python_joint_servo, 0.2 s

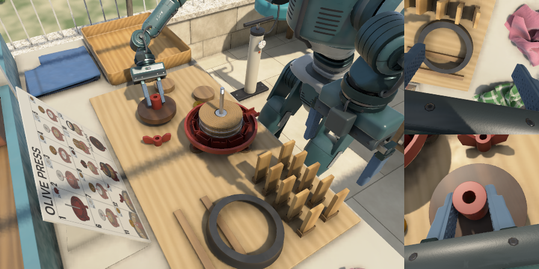R joints 69 55 -92 79 -47 49 -82, 522 -211 80, 14 73 -66, 98 -18 1, 35. L joints -20 127 20 108 122 -77 27, 403 356 305, 0 0 -100, 0 100 0, 110. Torso joints 421. Base. Camera 768 524 694, -35 -61 -71, -86 51 -1
right.servo_j([1.212, 0.952, -1.604, 1.382, -0.813, 0.858, -1.428])
right.gripper.move(0.035)
left.servo_j([-0.341, 2.213, 0.350, 1.878, 2.134, -1.345, 0.465])
left.gripper.move(0.110)
torso.move(0.421)
base.move(0.000, 0.000, 0.000)

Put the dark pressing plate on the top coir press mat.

right.servo_j([1.260, 0.984, -1.611, 1.457, -0.837, 0.854, -1.357])
right.gripper.move(0.000)
left.servo_j([-0.340, 2.210, 0.348, 1.880, 2.132, -1.344, 0.466])
